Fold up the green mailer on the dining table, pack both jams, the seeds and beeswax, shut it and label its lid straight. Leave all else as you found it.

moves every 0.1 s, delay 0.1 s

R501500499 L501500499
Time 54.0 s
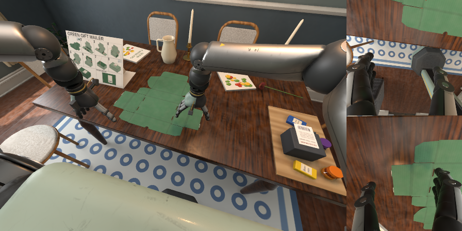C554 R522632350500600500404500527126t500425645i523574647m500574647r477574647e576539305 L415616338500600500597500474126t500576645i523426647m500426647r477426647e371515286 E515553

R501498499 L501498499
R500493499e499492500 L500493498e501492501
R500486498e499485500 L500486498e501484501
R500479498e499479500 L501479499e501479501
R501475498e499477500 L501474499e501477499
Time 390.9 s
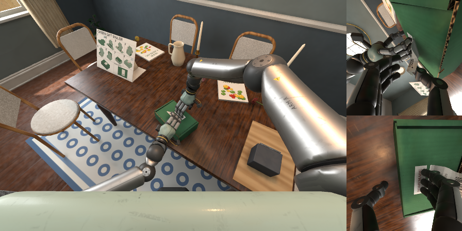C556 R516666375486598488426481436073t500454645i523545647m500545647r477544647e559560325 L495654353532518593438578507024t500524644i523484646m500483647r477484646e408634248 E500555

L492501492t500496500
L492500492t500493500
Ri500498501 L492500493
Rm500499501 L491501492
L489500490
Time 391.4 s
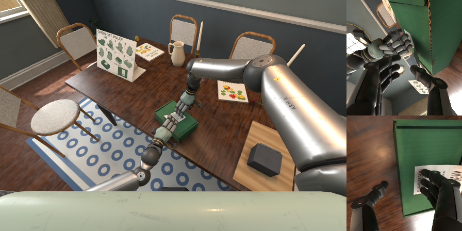C556 R516666375486598488426481436072t500454645i523544646m500544646r477544646e559560325 L490654349532518593438578507021t500522644i523483646m500483647r477483647e403632246 E500555

L483496485
L478493482
L485495488
L496499496
Rr500501500
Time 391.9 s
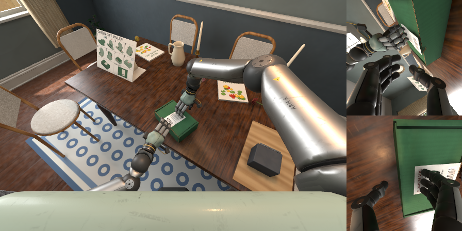C556 R517666375486598488426482436072t500454645i523544647m500544647r477544647e559560325 L482651342533518593438578507019t500520644i523483646m500483647r477483647e394628240 E500555

hold
Ri500498500m500499500
hold
hold
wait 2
R498503497505500494500 L490497508t500504500i500495500m500495500r500495500
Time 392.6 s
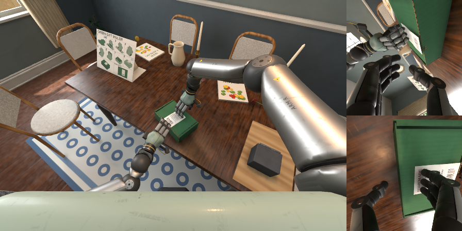C556 R516666375486598488426481436073t500454645i523544646m500544646r477544646e559560325 L482651342532518593438578507019t500520644i523483646m500483647r477483647e394628240 E500555

R496500495509500490500 L479492517t500508500i500491500m500492500r500492500
R494499493511500488500 L473490522t500511500i500488500m500489500r500489500
R494499493511500488500 L473490522500501500500t500512500i500488500m500488500r500488500
R493500492509500490500m500502501 L469490527500503500500t500512500i500488500m500488500r500488500
R492502492507500492500i500503501m500504501 L466491533500506500500t500513500i500488500m500488500r500488500e467469522
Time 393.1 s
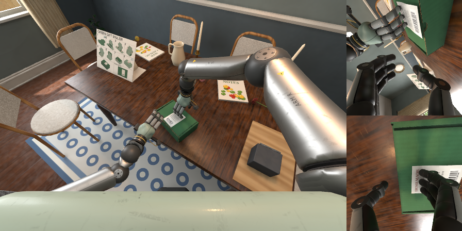C556 R515664373502600502424503435069t500454645i523540646m500541646r477544646e558555325 L470646352534518593438578507041t500530644i523471646m500471647r477471647e386622245 E500555

R492502491506500493500i500505501 L463492536500507500500t500513500i500488500m500488500r500488500e468465523
R491503491506500494500i500506501m500506501 L462492537500508500500t500513500i500488500m500488500r500488500
R492503490505500494500i500507501m500507501 L462492536500508500500t500513500i500488500m500488500r500487500
R492503490505500495500m500508501 L466493533500507500500t500513500i500488500m500488500r500487500
R495504493503500496500i500508500m500508500 L479495520500505501500t500511500i500490500m500490500
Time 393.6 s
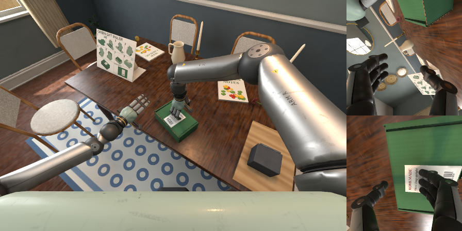C556 R511662370513598512425518436068t500454645i523540647m500540647r477542646e553553325 L450641372545517587440579516075t500547645i523454647m500454647r477454647e371606255 E500555

Ri500509500m500509500r500503500 L494499505t500507500
R500505497i500510500m500510500r500504501
Rm500510500
Ri500509500
Rm500508500
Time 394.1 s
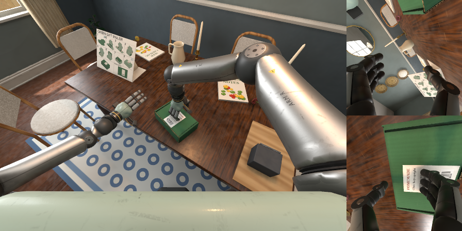C556 R510662370515598513426520436073t500454645i523544646m500544646r477543647e550553325 L446640376548518586440578517091t500555645i523446647m500446647r477447647e369602257 E500555

Rm500507500r500504500 L502500499
hold
Ri500506501r500505500
hold
Ri500505501m500505501
hold
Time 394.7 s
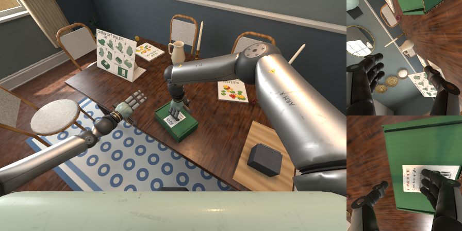C556 R510662370515598513426520436075t500454645i523545647m500547646r477545647e551553325 L446640376548518586440578517092t500555645i523446647m500446647r477447647e369602257 E500555

R497506494m500503501
R492506490r500502500
R488506487i500505500m500504500r500501500e489501500
R487506486m500504500e487499499
R487506486e489503499
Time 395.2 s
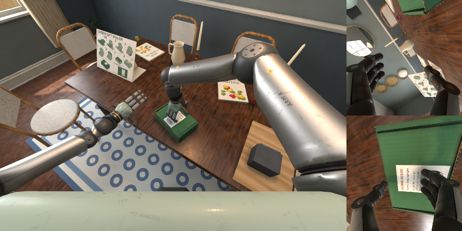C556 R506662367515598513426520436073t500454645i523545647m500544647r477546647e549552324 L446640376548518586440578517092t500555645i523446647m500446647r477447647e369602257 E500555

R487506487r500501500e489504499
R487506487r500501500
R487506486r500501500
R490506488r500501500
Rm500505500r500501500
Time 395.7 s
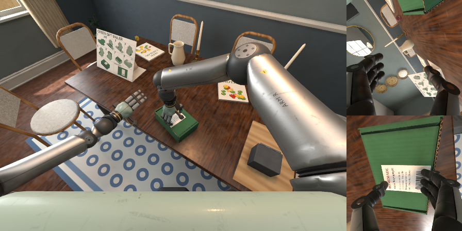C556 R499662361515598513426520436072t500454645i523544647m500544647r477545647e544552324 L446640376548518586440578517092t500555645i523446647m500446647r477447647e369602257 E500555

R499505496r500500501
Rr500499500
Rr500499500
R505505501r500501500
R512505507r500501500
R518504512
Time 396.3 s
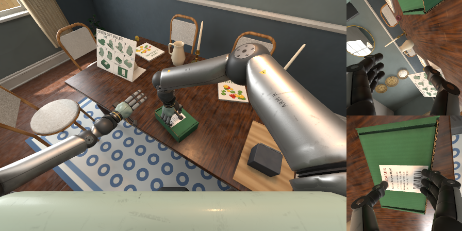C556 R499662361515598513426519436076t500454645i523547646m500548646r477544647e544552324 L446640376548518586440578517092t500555645i523446647m500446647r477447647e369602257 E500555

R521505514m500499500r500499500
R523505515i500494501m500497500
R523505515i500490501m500495500
R522505515i500487501m500495500
R522505515i500484501m500495500
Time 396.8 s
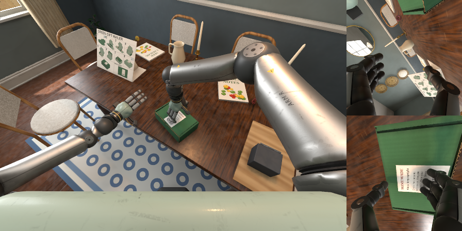C556 R509662369514598512426518436076t500454645i523556645m500548646r477544647e550552325 L446640376548518586440578517092t500555645i523446647m500446647r477447647e369602257 E500555

R522504515i500484501
R522504514i500485502m500496501
R518504511r500499500
R511505505
Ri500503500
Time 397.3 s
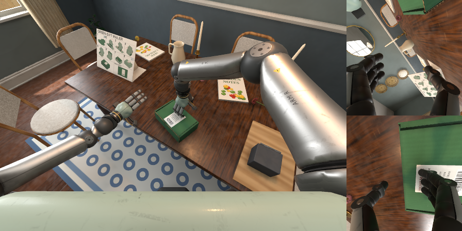C556 R517661375514598513426519436074t500454645i523538647m500546646r477546646e554552325 L446640376548518586440578517092t500555645i523446647m500446647r477447647e369602257 E500555

Ri500506500r500498501
Ri500506499m500495501r500499500
R505495498i500506499
R506476496m500494501
R509466487t500497500i500505500m500503500r500504500e517470498
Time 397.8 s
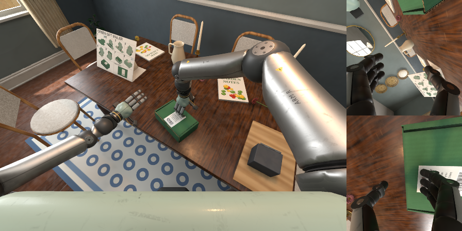C556 R518659375515598513426520436071t500454645i523544646m500543647r477544647e555551324 L446640376548518586440578517092t500555645i523446647m500446647r477447647e369602257 E500555

R515472472500500501500t500493500i500507500m500509499r500508500e528473497
R520483462499500502500t500491500i500509500m500512499r500510500e536480495 L501500498
R523488459498500502500t500492500
R524489459497500502500
R523489459
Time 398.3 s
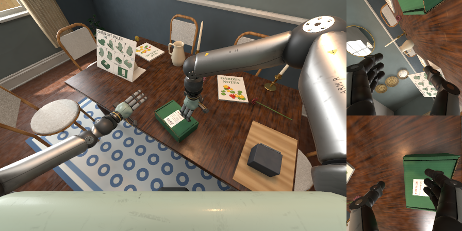C556 R527647358513598512425517436089t500446645i523553646m500553646r477553647e572539322 L446640376548518586440578517092t500555645i523446647m500446647r477447647e369602257 E500555

R522489458498500502500
R523490457498500502500
R523490457497500502500e533490484
R522490459497500502500e530489483
R523490459498500502500
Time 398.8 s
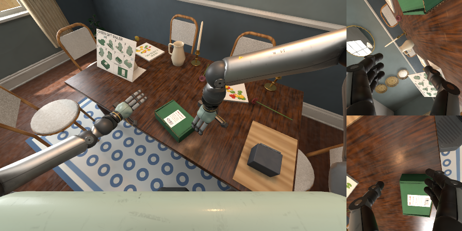C556 R539640335509599509425512435092t500444645i523554646m500554646r477554647e592533315 L446640376548518586440578518092t500555645i523446647m500446647r477447647e369602257 E500555

R523490457498500502500
R518492466498501501500
R509497484
R502500497499500500500
hold
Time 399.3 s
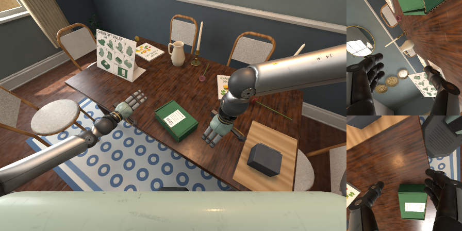C556 R547636319506600507424509435092t500444645i523554646m500554646r477554647e606531306 L446640376548518586440578518092t500555645i523446647m500446647r477447647e368602257 E500555

hold
R500501499
hold
R501501499
hold
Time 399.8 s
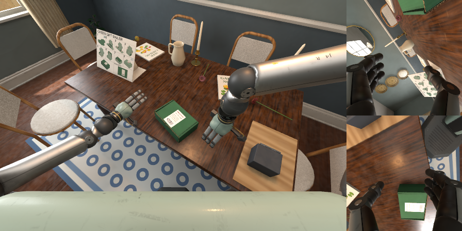C556 R547636319506600506424509435092t500444645i523554646m500554646r477554647e606531306 L446640376548518586440578517092t500555645i523446647m500446647r477447647e369602257 E500555

hold
hold
hold
hold
hold
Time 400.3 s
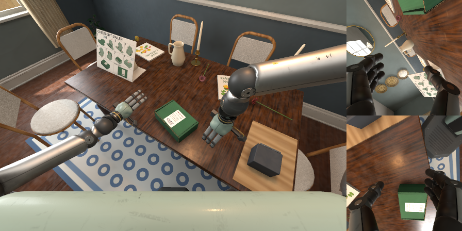C556 R547636319506600506424509435092t500444645i523554646m500554646r477554647e606531306 L446640376548518586440578517092t500555645i523446647m500446647r477447647e369602257 E500555

hold
hold
hold
hold
hold
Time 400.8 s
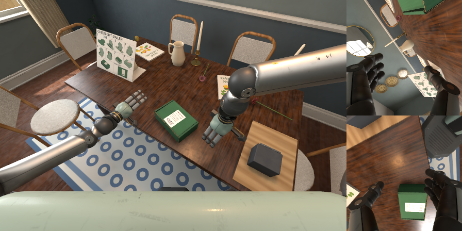C556 R547636319506600506424509435092t500444645i523554646m500554646r477554647e606531306 L446640376548518586440578517092t500555645i523446647m500446647r477447647e369602257 E500555

done
